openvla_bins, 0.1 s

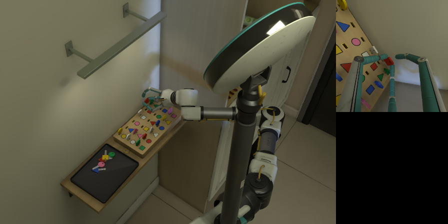R -108 -62 1942, -68 1 73, 27 -93 26, 28, tips 0 -21 200, 16 9 199, -18 12 199. Base. Camera 1514, 3 -67 -74

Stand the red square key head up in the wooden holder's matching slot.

128 129 129 128 128 128 36 128 128 128 128 128 128 128 128 128 128 128 128
